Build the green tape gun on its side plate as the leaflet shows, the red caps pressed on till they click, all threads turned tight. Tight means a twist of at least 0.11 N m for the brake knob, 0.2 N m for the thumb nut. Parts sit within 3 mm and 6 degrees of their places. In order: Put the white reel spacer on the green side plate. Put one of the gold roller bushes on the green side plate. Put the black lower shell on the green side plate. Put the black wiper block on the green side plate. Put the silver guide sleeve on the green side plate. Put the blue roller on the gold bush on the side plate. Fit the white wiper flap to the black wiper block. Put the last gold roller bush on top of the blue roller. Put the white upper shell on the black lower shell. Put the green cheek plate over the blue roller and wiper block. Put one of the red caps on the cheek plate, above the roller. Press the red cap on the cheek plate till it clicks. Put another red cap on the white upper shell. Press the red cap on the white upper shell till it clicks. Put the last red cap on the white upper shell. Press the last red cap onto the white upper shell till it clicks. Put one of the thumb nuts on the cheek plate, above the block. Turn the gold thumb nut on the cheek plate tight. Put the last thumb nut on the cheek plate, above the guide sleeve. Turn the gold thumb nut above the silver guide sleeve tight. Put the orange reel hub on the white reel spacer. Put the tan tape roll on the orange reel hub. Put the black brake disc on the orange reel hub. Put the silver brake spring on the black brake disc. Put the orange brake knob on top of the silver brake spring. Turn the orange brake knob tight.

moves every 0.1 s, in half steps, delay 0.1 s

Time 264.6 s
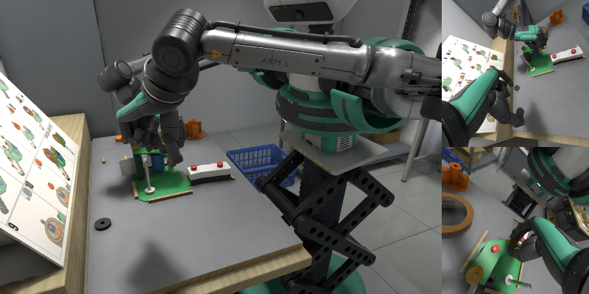C525 R462577427500600500595500531019t514530625i524564626m506564626r490540566l479540559e471526491 L470552363499600500566501425037t515489613i515417614m507456574r490460566l479461560e566515330

R498500500500530500500t503521492i498492496m499492495r500500497l500500497
R500500502500558500500t504524490i498488495m499489494r500500497e494498548
R500498502500588500500i498488496m499489495r500500497
R500498504500604500500t503523492i498486496m500488496r500500497l501501498e500494598
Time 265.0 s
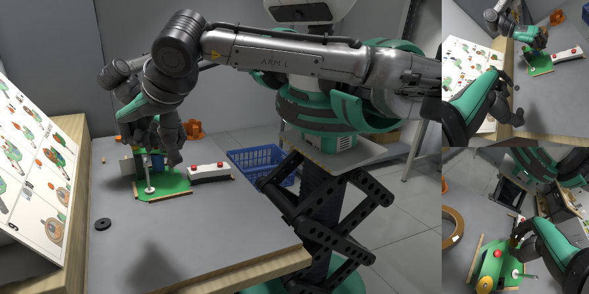C525 R462577427500600501600500498017t514533623i524565625m506565624r491540563l479540557e470527496 L470552363499600500566501425037t515489613i515417614m507456574r490460566l479461560e566515330

R502498504498608500500m500488496r500500497l501501498
R502498504498608500500r500500497l501501498e517486608
R502498502498606500500t504523491r499500497l500500498
R502498502500606500500e529470585
